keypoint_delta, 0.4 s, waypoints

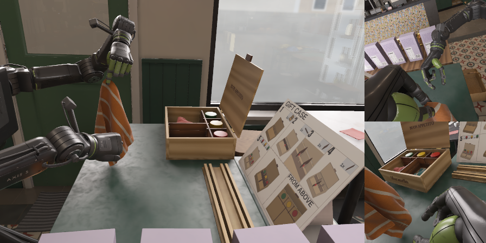R -214 386 717, -32 59 74, 92 1 39, 14, tips 15 26 124, 15 68 125, 6 44 74, -10 40 66, -22 39 60. L -234 232 883, -27 93 -26, -38 14 91, 0, tips 14 -38 126, 17 -50 125, 6 -45 62, -10 -43 56, -22 -42 51. Base. Camera 1347, 1 38 92, 100 -4 0

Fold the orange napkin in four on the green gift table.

R499503522493496500501496504t500500501i500500500m500499499r500500500l500500500 L503500495495500511490500510t503478492i504518492m500500500r500500500l500500500 B500500500
